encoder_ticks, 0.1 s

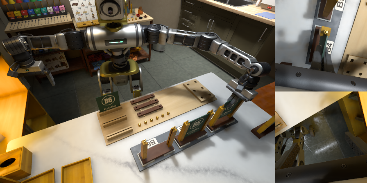R joints 108 103 -86 131 -78 109 -150, 249 -400 1033, 0 0 -100, 0 -100 0, 110. L joints 84 68 -81 57 -81 91 -86, 468 525 947, 6 -22 -97, -96 -26 0, 2. Torso joints 402. Base. Camera 854 4 1512, -70 10 -71, 16 99 -1
3282,3220,1071,3535,1158,3292,336,110,2999,2825,1131,2693,1127,3080,1066,2,402,0,0,2048

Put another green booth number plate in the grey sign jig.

3282,3220,1071,3535,1157,3292,336,110,2957,2822,1127,2691,1136,3036,1057,0,402,0,0,2048
